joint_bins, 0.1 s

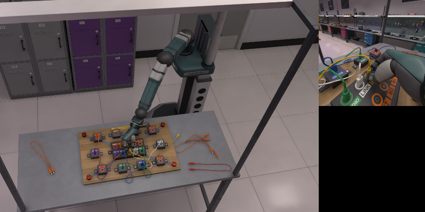R joints -49 74 64 -17 44, 559 621 60, 0 62 -78, 95 25 19, 0, tips 15 36 123, 17 57 125, 7 45 63. Torso joints 744. Base. Camera 829 1697 1846, -23 -60 -77, -96 25 10

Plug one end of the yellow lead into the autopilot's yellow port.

128 128 127 128 128 0 128 128 128 128 128 128 128 128 128 128 128 128 128
